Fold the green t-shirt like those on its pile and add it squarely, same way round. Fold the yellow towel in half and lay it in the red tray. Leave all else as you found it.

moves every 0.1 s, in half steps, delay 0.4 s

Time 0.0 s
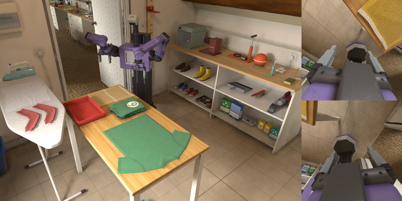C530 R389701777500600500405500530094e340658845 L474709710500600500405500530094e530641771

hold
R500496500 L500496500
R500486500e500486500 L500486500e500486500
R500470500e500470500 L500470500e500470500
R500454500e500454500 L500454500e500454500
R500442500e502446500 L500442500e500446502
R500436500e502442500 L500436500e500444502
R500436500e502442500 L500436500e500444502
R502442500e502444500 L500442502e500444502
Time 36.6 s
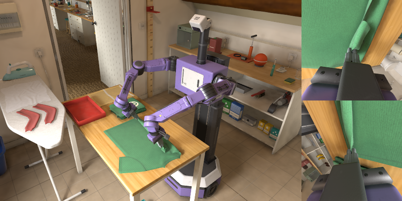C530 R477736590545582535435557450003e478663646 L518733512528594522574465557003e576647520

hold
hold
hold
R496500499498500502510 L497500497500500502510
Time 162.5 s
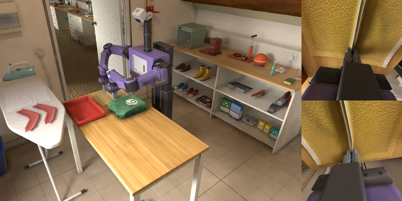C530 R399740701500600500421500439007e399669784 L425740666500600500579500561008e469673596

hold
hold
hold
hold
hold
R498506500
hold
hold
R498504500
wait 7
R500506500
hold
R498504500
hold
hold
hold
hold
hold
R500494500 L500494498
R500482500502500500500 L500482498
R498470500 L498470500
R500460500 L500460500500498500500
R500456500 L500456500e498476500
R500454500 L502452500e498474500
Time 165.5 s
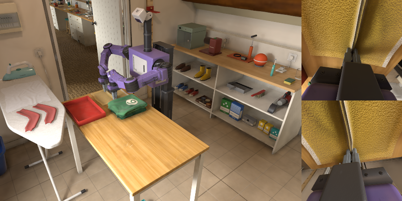C530 R399740701500600500421500439007e399669784 L425740666500600500579500561008e469672596

R498452500 L500450500e501474496
R500448500 L500448500
R500446500 L500446500
R500444500 L500444498
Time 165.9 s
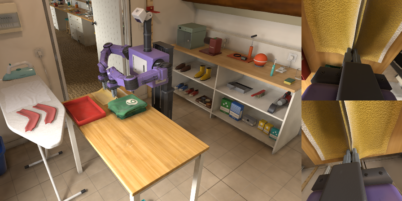C530 R399733701500600500421500439007e399668784 L425733666500600500579500561008e469668595

R498442500 L498442498e502462498
R498440500 L498440498e502464500
R498436498 L497436497e502464502
R497434495 L497432495e504460501
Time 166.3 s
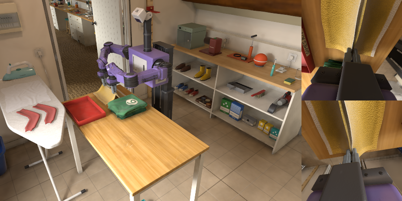C530 R399725701500600500421500439007e400665785 L425725666500600500579500561008e469663595

R492428490500500500500 L493428492e506458499
R488426487 L488426487e505456503
R485428483500500502500 L483428482498500502500e508456502
R482432480 L482432480e508462502
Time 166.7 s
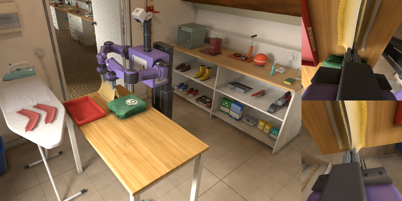C530 R399714701500600500421500439007e400664785 L425714666500600500579500561008e469657595

R479446475500500502500 L481444475498500502500
R476458470498500502500 L478458471498500502500
R473470464497500503500 L475468464497500503500
R471476455 L473476455
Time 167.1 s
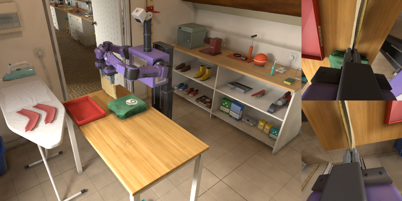C530 R397702699499600500421499439007e397663782 L423702664500600500579501561008e470649595

R468480446497500503500 L470480447497500503500e511500486
R466482438497500503500e467508436 L466482438497500503500e512504484
R464484431497500505500e468510430 L464484431495500505500e514506481
R462486427497500505500 L462486427e514508481
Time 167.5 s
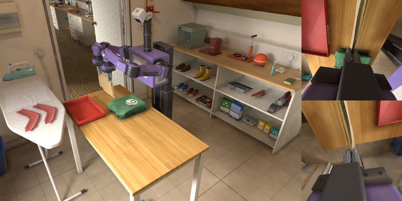C530 R393695694498600499421498439007e393663776 L419694659498600498579502561008e472645594

R461488424494500507500 L463488425495498505500
R461490422 L461490424497498505500
R459492424494500507500 L461492424495500505500
R460496428 L462496427495500505500e509514488
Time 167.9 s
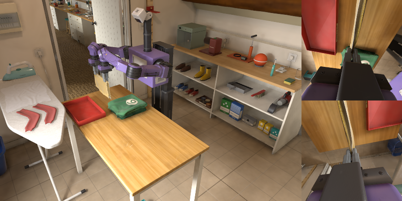C530 R387691683496600497421496439007e387663766 L413691648496600497579505561008e474645592

R461498432494500507500 L464498431495500505500e504518491
R460500436 L465498435497500505500
R462500439495500505500e494512441 L464500437497500505500
R462500439497500505500e496512442 L464500439495500505500
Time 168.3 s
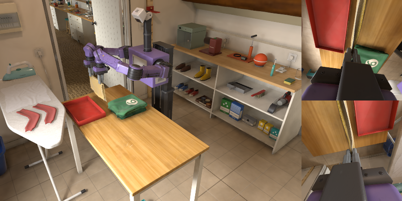C530 R380690670493600495421492439007e382664753 L406690636494600495579508561008e476646589

R463500441497500505500e498516440 L463500441495500505500
R463500443497500505500e500510443 L465500443495500505500
R465502445495500505500e502506453 L467500446
R466502448495500505500e502498460 L468500446497500505500
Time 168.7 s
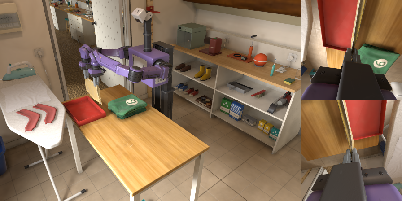C530 R373690659491599493421489440007e381665743 L400690625491599493579511561008e477649588

R466500448494500507500e503494458 L468500448
R466502450e505502458 L470502451497500505500
R467502452497500505500 L469502453
R469502455497500505500 L471502455495500503500
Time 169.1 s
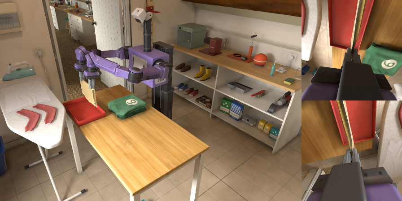C530 R367690650489599492421487440007e380667733 L394690615489599491578514561008e476651588

R470500457 L471502455495500503500
R472500459497500505500 L474502458
R473502462 L476500460497500503500
R473502464497500505500e509508465 L477502464497500503500e490510510
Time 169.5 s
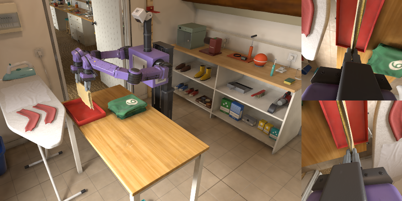C530 R362690641487599491422484440007e381666725 L388690607487599490578516560008e475653589

R476502468 L478502467497500505500
R479502473495500503500 L482502472
R486500481 L488502481
R492500490 L494500491
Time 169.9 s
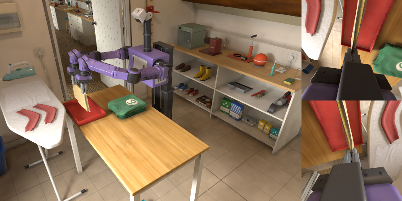C530 R357691634485598490422482440007e382666717 L384690600486598488578518560008e473653591

hold
R500500500500500502500
hold
hold
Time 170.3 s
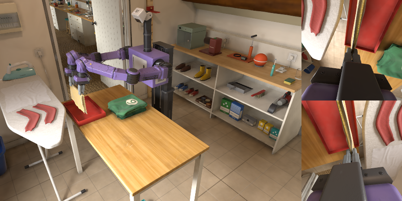C530 R354691630484598488422480440007e384667712 L381691595484598488577520560008e471654592

hold
hold
R500498502
hold
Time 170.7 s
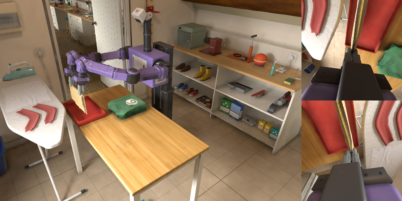C530 R354691630484598488422480440007e384667712 L380691595484598487577521560008e471654593

hold
hold
hold
hold
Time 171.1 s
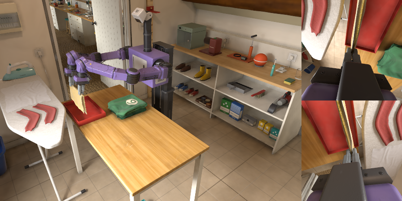C530 R354691630484598488422480440007e384667712 L380691595484598487577521560008e471654593

hold
hold
R500500500
hold
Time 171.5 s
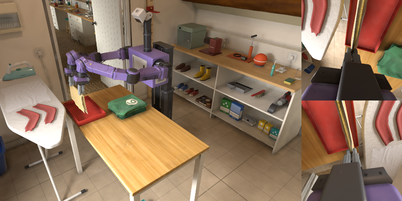C530 R354691630484598488422480440007e384667712 L380691595484598487577521560008e471654593

hold
hold
hold
R495500497500500502500 L493500494498500502500
